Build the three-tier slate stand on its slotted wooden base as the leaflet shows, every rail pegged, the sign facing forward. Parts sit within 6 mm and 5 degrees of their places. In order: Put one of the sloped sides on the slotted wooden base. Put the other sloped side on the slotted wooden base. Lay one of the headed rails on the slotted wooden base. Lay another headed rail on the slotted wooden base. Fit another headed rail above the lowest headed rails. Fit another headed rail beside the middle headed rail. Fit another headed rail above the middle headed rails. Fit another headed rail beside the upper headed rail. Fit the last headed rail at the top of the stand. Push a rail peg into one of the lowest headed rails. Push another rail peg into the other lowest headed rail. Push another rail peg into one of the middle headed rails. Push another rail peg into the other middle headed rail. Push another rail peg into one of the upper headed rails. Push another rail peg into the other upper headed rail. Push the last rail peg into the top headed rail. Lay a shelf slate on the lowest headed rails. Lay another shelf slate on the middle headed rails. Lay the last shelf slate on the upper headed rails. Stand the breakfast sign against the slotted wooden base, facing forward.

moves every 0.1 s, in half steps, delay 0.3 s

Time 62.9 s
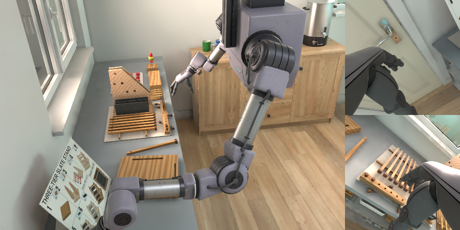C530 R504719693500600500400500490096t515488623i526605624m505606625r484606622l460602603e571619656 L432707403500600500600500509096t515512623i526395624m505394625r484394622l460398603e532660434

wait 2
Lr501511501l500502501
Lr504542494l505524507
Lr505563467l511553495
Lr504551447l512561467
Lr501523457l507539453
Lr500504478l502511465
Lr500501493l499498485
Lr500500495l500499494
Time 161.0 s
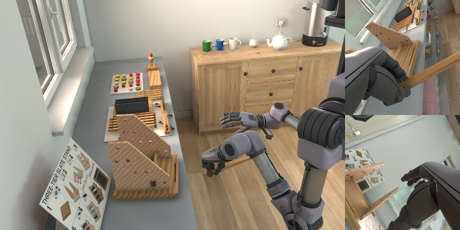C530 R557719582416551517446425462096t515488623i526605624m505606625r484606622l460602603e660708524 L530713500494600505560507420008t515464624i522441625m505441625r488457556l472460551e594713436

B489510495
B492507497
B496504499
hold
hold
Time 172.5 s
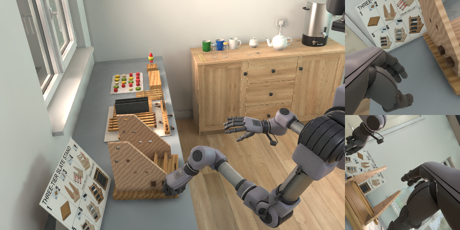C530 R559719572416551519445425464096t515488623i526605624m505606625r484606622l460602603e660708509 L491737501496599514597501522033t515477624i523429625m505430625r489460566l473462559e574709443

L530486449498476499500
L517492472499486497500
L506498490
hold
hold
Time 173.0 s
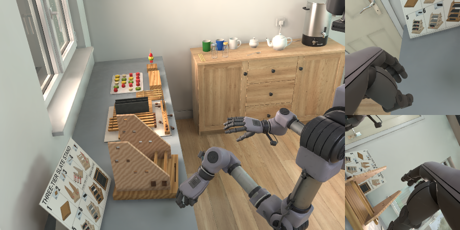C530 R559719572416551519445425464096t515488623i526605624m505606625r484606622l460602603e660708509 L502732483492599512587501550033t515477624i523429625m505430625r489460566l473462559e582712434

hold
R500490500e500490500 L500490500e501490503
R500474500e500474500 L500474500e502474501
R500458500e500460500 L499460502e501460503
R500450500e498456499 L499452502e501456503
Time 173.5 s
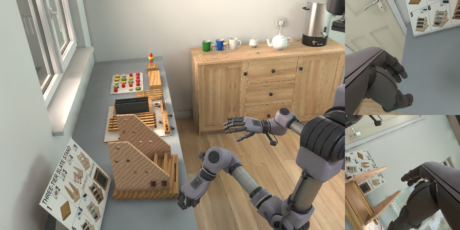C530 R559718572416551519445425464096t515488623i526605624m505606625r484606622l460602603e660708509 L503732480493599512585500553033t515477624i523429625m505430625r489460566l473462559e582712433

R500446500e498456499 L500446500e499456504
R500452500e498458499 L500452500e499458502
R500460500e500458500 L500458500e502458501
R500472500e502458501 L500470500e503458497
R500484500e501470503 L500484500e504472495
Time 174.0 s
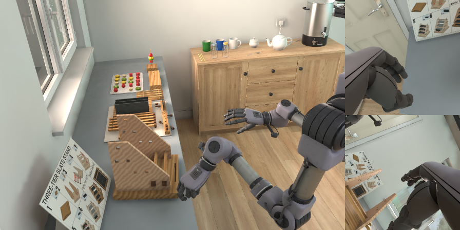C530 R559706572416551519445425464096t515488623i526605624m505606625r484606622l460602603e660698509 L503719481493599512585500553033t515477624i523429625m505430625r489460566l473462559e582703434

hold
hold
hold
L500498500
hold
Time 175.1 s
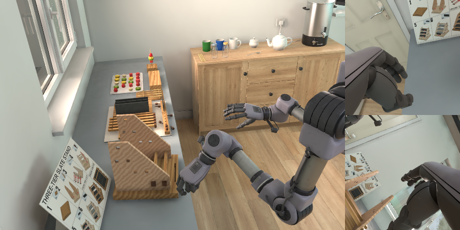C530 R559701573416551519445425463096t515488623i526605624m505606625r484606622l460602603e660690510 L503714481493599512585500553033t515477624i523429625m505430625r489460566l473462559e583695434

B522482508
B525479509
B528477510
B531475511
B535473512
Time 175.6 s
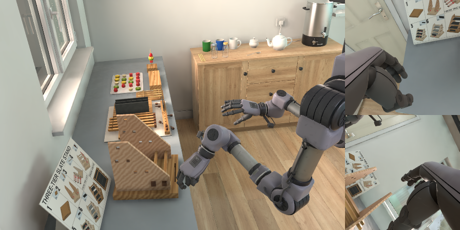C530 R557701583416551517446425462096t515488623i526605624m505606625r484606622l460602603e659690521 L504714491492599511583500555033t515477624i523429625m505430625r489460566l473462559e584695444

B537471512
B539468513
B543465515
B545463516
B547462517
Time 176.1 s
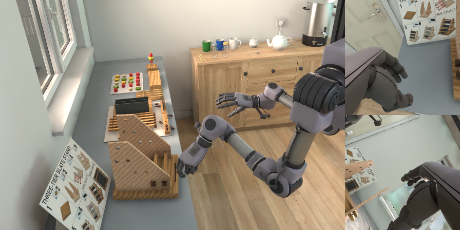C530 R553701600415551514448425460096t515488623i526605624m505606625r484606622l460602603e658690544 L503714505492599511581500558033t515477624i523429625m505430625r489460566l473462559e585695463

B550461517
B552459518
B553458518
B554457519
B556455520
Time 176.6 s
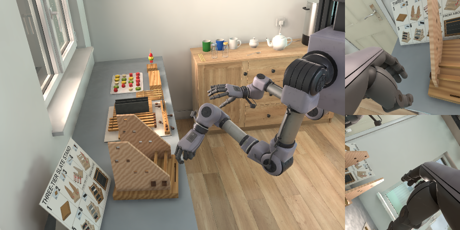C530 R546701625415551509450425457096t515488623i526605624m505606625r484606622l460602603e653690576 L502714528491599511578500563033t515477624i523429625m505430625r489460566l473462559e586695491

B558454520
B560453520
B560452521
B559453521
B561452521
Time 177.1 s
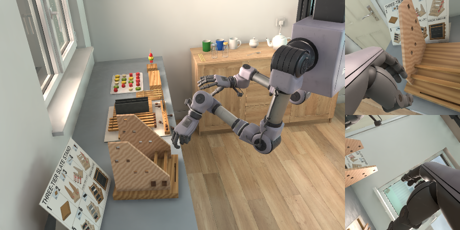C530 R534701659414551502454425453096t515488623i526605624m505606625r484606622l460602603e646690613 L497714558491599510573500569033t515477624i523429625m505430625r489460566l473462559e584695524

B561451521
B560452521
B560453520
B559453520
B558453520
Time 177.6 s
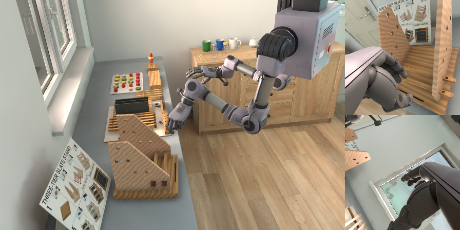C530 R519701691414551496457425450096t515488623i526605624m505606625r484606622l460602603e635690654 L491714588490599509567500574033t515477624i523429625m505430625r489460566l473462559e580695561

B558454520
B558455520
B557455520
B555456519
B552458518
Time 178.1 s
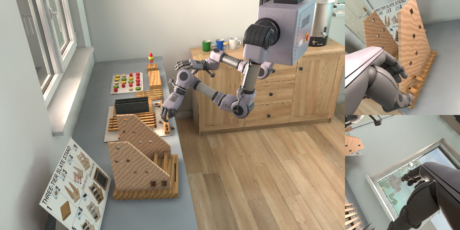C530 R505701718415551490461425447096t515488623i526605624m505606625r484606622l460602603e621690693 L483714613489599509562500579033t515477624i523429625m505430625r489460566l473462559e574695596

B551459518
B549461517
B548462516
B546464516
B543466515
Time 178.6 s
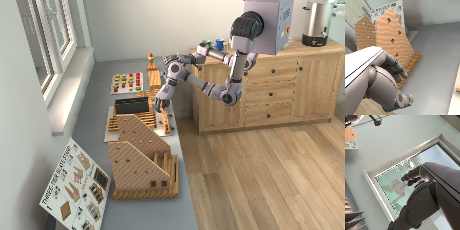C530 R486701747416551483465425444096t515488623i526605624m505606625r484606622l460602603e605690728 L473714641489599508556500583033t515477624i523429625m505430625r489460566l473462559e565695627

B539468514
B536470513
B533473512
B531475510
B528477509
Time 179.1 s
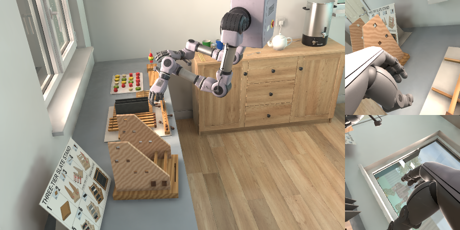C530 R471701767417551479468425442096t515488623i526605624m505606625r484606622l460602603e591690756 L464714660488599507551500586033t515477624i523429625m505430625r489460566l473462559e556695653

B525480509
B521483508
B519485507
B515488505
B511491504
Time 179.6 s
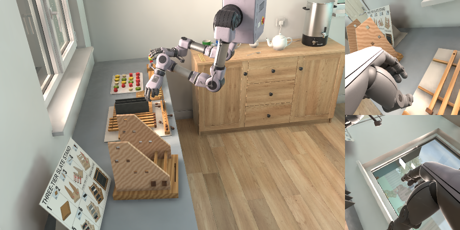C530 R461701780418551476470425441096t515488623i526605624m505606625r484606622l460602603e580690774 L457714673488599507548500588033t515477624i523429625m505430625r489460566l473462559e550695670

B507494502
B504496501
hold
hold
hold
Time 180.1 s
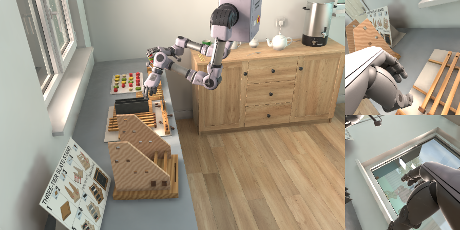C530 R456701785418551474471425441096t515488623i526605624m505606625r484606622l460602603e575690782 L454714678488599506546500589033t515477624i523429625m505430625r489460566l473462559e546695678

L499520497500490500500i500501500m500501500
L500542496500478500500t500496500i500504500m500504500
L500556496500470500500
L498560495500466500500t500496500i500504500m500504500
L498562495500466500500t500497500i500504500m500504500
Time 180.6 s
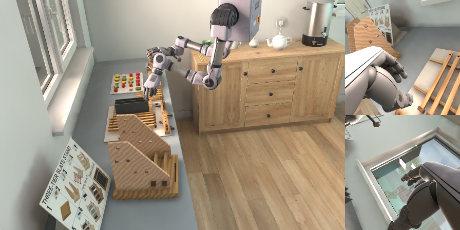C530 R456701785418551474471425441096t515488623i526605624m505606625r484606622l460602603e575690782 L454716678488599506544500590033t515477624i523430625m505430625r489460566l473462559e546695678

L498564493500466500500t500497500
L498564493499466502500t500501500i500501500m500499500
L498560493499466502500t501491498i500504499m500504499r500500499l500500499
L498554495500470500500t500500501i500501500m500501500r500501500l500500501
L498544495500476500500t500498500i500501500r500500499l500500501
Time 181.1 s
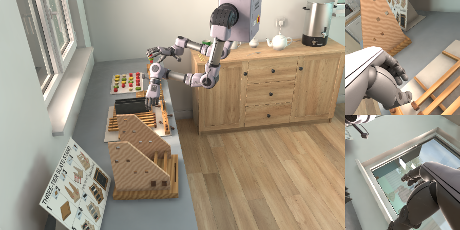C530 R456701786418551474471425441096t515488623i526605624m505606625r484606622l460602603e575690782 L454732677487599502515500599021t515472624i522436625m505436625r489460566l473462559e543694681

L499524497500486500500t501489497i500506498m500505498r500500498l500500499
L501508498t499500500i500499500m500499500r500499500l500500499
Lt500502501m500498501r500500501l500501500
L500500500l500500501
L499502502t500503501
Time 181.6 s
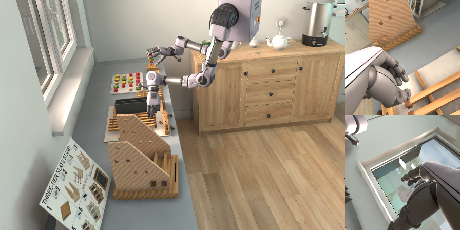C530 R456701786418551474471425441096t515488623i526605624m505606625r484606622l460602603e575690782 L453745675486599498491500600009t516464623i522441624m505440624r489460564l473462559e537693683

L499520502
L499538502
L502552501
L500558500
L500554500502500501500
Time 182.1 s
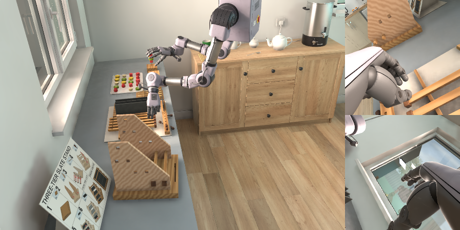C530 R456701786418551474471425441096t515488623i526605624m505606625r484606622l460602603e575690782 L453747675486599498491500600018t515469625i522437625m505437625r489460566l473462560e537693683

L500546500
L500534500
L500524500
L500512500
hold
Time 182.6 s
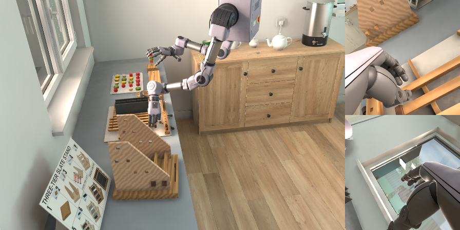C530 R456701786418551474471425441096t515488623i526605624m505606625r484606622l460602603e575690782 L453760675486599499491500600018t515469625i522437625m505437625r489460566l473462560e535692684

hold
Lt500497500m500502500
Lt500494500i500504500m500505500
Lm500505500
Lt500494500m500505500
Lt500500499i500502500m500500499
Lt501485495i500505498m500507497r500500499l500500499
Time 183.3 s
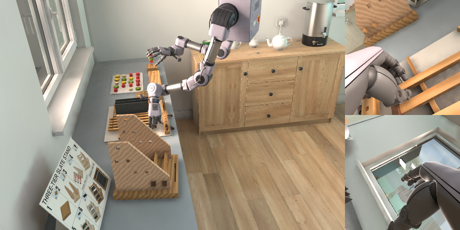C530 R456701786418551474471425441096t515488623i526605624m505606625r484606622l460602603e575690782 L453763675486599499491500600014t515467625i522437625m505438625r489460566l473462560e534691685

Lt503472488i499512495m500513493r500500497l500500497
Lt505463482i499517493m500518491
Lt505465482r500500497
L500500500r500500497l500500498
Ll500500498
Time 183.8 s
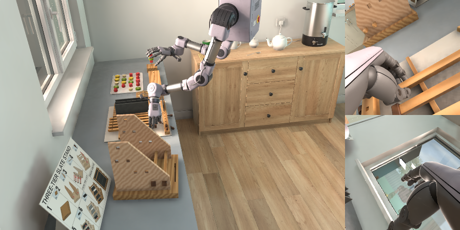C530 R456701786418551474471425441096t515488623i526605624m505606625r484606622l460602603e575690782 L453763675486599499491500600009t515464624i522440625m505440625r489460565l473462559e534692685

Lt505467483r500500497l500500498
Lr500499497l500500498
hold
Lr500499498l500499498
hold
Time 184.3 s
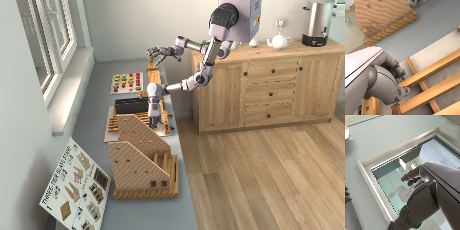C530 R456701786418551474471425441096t515488623i526605624m505606625r484606622l460602603e575690782 L453763675486599499491500600008t515463624i522440625m505440625r489460560l473462555e534692685

L500498500r500499498l500499498
L500482500
L500462500
L499438502500502500500i499518492r500499499l500499499
L499424504498506499500
L502430511498518499500
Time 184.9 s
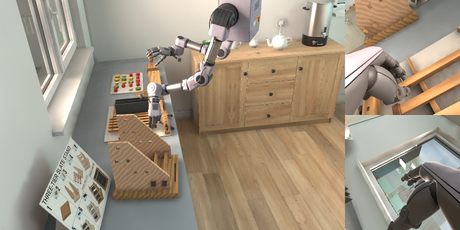C530 R456701786418551474471425441096t515488623i526605624m505606625r484606622l460602603e575690782 L453762675486599499491500600008t515463624i522440625m505440625r488458556l473461552e535692684

L504444519496530499500
L505454521496536499500
L503456520496538500500
L504460519496538500500
L505460519496538500500
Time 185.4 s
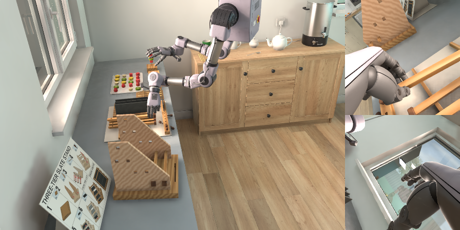C530 R456701786418551474471425441096t515488623i526605624m505606625r484606622l460602603e575690782 L453746677486599500500500600008t515463624i522440625m505440625r488457555l472460551e540693683

L507460520496538499500
L507460520496538499500
L508460518496538500500
L508462518497538501500
L508464518498538499500
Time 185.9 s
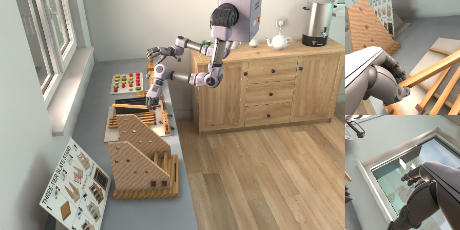C530 R456701786418551474471425441096t515488623i526605624m505606625r484606622l460602603e575690782 L455735682487599500535504594008t515463624i522440625m505440625r488457555l472460551e550695684

L508462518496538499500
L509462516496538500500
L511464517496538500500
L511466515496538499500
L511466517498538499500
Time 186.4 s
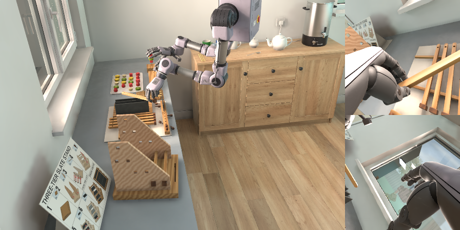C530 R456701786418551474471425441096t515488623i526605624m505606625r484606622l460602603e575690782 L457725687488599501565507576008t515463624i522440625m505440625r488457555l472460551e557695685

L511466515498538499500
L514468514496536499500
L514468514496536500500
L514470514498538499500
L514470514498538499500
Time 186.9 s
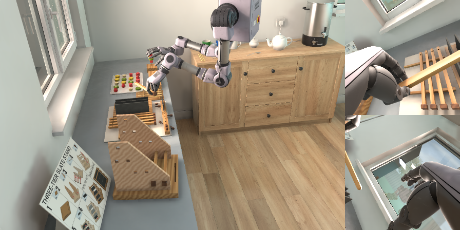C530 R456701786418551474471425441096t515488623i526605624m505606625r484606622l460602603e575690782 L460714692489599502589509545008t515463624i522440625m505440625r488457555l472460551e562695685

L515470512496538499500
L515470512496538499500
L517470513496538499500
L517472511498538499500
L517474511498538499500
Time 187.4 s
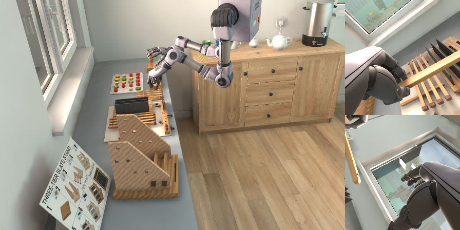C530 R456701785418551474471425441096t515488623i526605624m505606625r484606622l460602603e575690782 L464706696490600502599509513008t515463624i522440625m505440625r488457555l472460551e564695684

L518474509496538499500
L517474511496536499500
L515478510498532499500
L514482508498528499500
L509490504498516499500
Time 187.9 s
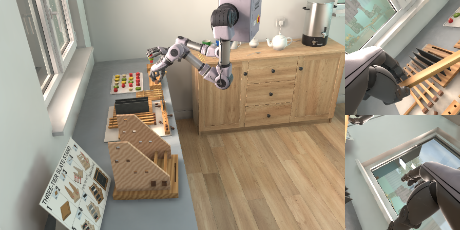C530 R456701785418551474471425441096t515488623i526605624m505606625r484606622l460602603e575690782 L468699698491600501598509480008t515463624i522440625m505440625r488457555l472460551e562696679

hold
L499500502503500499500
hold
Lt506468484m500518490l500499500
hold
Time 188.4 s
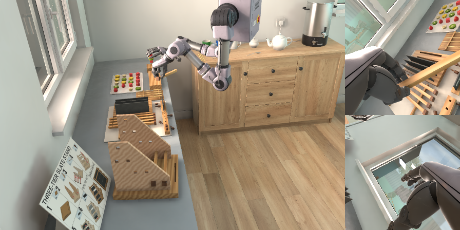C530 R456701786418551474471425441096t515488623i526605624m505606625r484606622l460602603e575690782 L472695700492600500591507458008t515463624i522440625m505440625r488457555l472460551e560696674

B499501499
B496504498
B492508496
B489511495
B487514493
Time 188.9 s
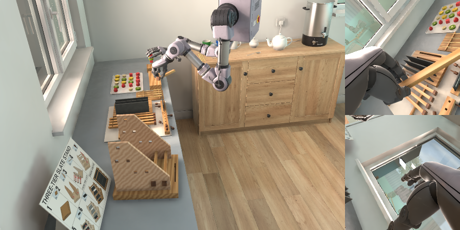C530 R456701786418551474471425441096t515488623i526605624m505606625r484606622l460602603e575690782 L472695700492600501591507459008t516463624i522440625m505441625r488457555l472460551e560696673

B484517492
B480521490
B477524489
B475527487
B473529486
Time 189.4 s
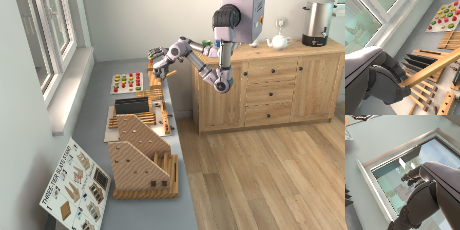C530 R460701781418551476470425441096t515488623i526605624m505606625r484606622l460602603e579690775 L474695695492600501590507457008t516463624i522440625m505441625r488457555l472460551e561696666

B470532485
Lt503467484i498519492m500517492 B467535484
B465537482
B463540480
B461542480
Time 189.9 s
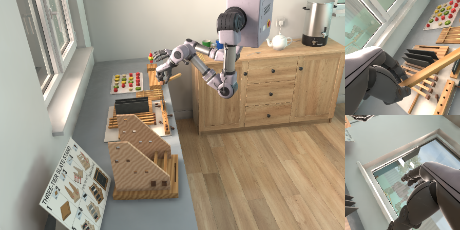C530 R470701768417551480467425443096t515488623i526605624m505606625r484606622l460602603e588690756 L479695682493600502588507452008t516463624i522440625m505441625r488457555l472460551e565696648

B458545479
B456547478
B455549477
B455549477
B453551475
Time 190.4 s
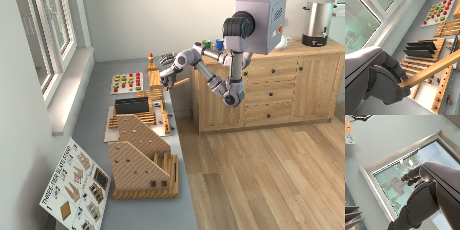C530 R481701751415551485464425445096t515488623i526605624m505606625r484606622l460602603e599690728 L485695664493600502585507447008t515463624i522440625m505441625r488457555l472460551e569696623

B451552475
B449555474
B449556474
B449556473
B448556473
